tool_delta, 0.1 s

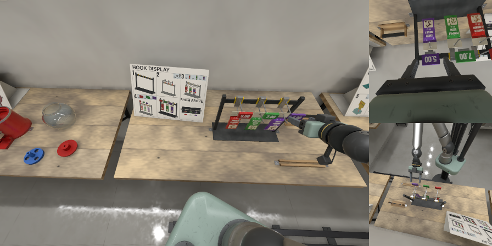R 437 478 341, 2 61 79, -100 -1 4, 66. Base. Camera 775, 0 83 57, 100 0 0

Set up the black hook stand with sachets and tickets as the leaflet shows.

R500500464500500500500 B500500500
